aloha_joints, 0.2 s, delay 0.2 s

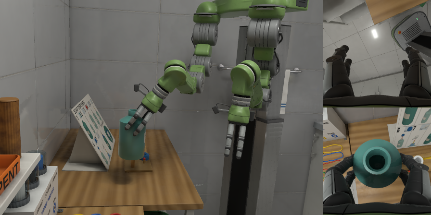R joints -44 18 37 54 107 118 -65, 577 88 1015, 50 -28 -82, -48 -88 1, 88, tips 19 -52 147, 18 52 147, -18 51 147, -18 -52 147. L joints 35 -42 63 99 116 156 127, 319 352 986, 8 0 -100, -67 -74 -6, 126, tips 18 74 147, 18 -74 147, -18 -74 147, -18 74 147. Torso joints 800. Base. Camera 991 1092 1308, -46 -87 -20, -89 46 5
[0.613, -0.738, 1.106, 1.720, 2.027, 2.715, 2.224, 1.00, 0.018, 0.074, 0.147, 0.018, -0.074, 0.147, -0.018, -0.074, 0.147, -0.018, 0.074, 0.147, -0.764, 0.319, 0.641, 0.934, 1.864, 2.061, -1.132, 0.70, 0.019, -0.052, 0.147, 0.018, 0.052, 0.147, -0.018, 0.051, 0.147, -0.018, -0.052, 0.147, 0.800, 0.000, 0.000, 0.000]

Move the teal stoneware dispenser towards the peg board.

[0.614, -0.740, 1.105, 1.722, 2.028, 2.715, 2.224, 1.00, 0.018, 0.074, 0.147, 0.018, -0.074, 0.147, -0.018, -0.074, 0.147, -0.018, 0.074, 0.147, -0.781, 0.380, 0.441, 0.874, 1.998, 1.809, -0.892, 0.59, 0.018, -0.026, 0.145, 0.018, 0.006, 0.138, -0.018, 0.006, 0.138, -0.018, -0.006, 0.138, 0.801, 0.000, 0.000, 0.000]
